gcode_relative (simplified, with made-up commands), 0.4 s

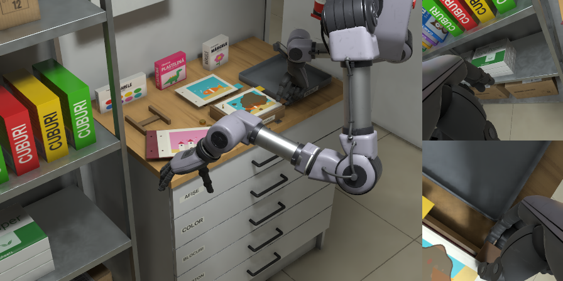R 274 -323 53, 34 54 -77, -41 -65 -64, 22, tips 15 28 125, 22 65 125, 5 66 125, -11 40 66, -27 37 60. L 381 348 179, 0 0 -100, -100 0 0, 96, tips 15 12 123, 26 -105 124, 5 -106 125, -16 -106 122, -40 -102 103. Base. Camera -60 1516 1239, 25 -77 -59, -95 -31 0

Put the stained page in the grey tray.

T1 G91 G1 X0.7 Y3.2 Z3.4 A5.0 B-3.0 C-0.2 S19.3
T1 M100 (thumb) -0.1 1.9 -1.0
T1 M100 (index) 0.1 -1.0 0.0
